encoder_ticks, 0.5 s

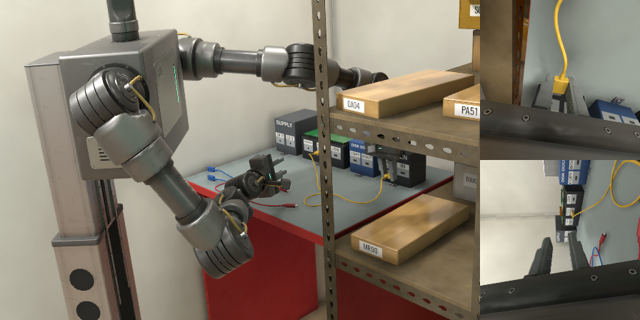R joints 30 0 -93 96 25 -21 -77, 364 265 129, 43 90 -6, 17 -15 -97, 26. L joints 86 -13 118 56 52 13 -90, 678 345 54, 14 15 -98, -75 66 -1, 20. Torso joints 776. Base. Camera 449 -1301 698, -12 94 -32, 99 10 -9
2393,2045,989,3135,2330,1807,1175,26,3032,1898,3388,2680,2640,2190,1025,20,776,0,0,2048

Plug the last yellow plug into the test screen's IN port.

2393,2044,989,3134,2329,1808,1176,26,3012,1915,3374,2634,2626,2186,999,0,776,0,0,2048
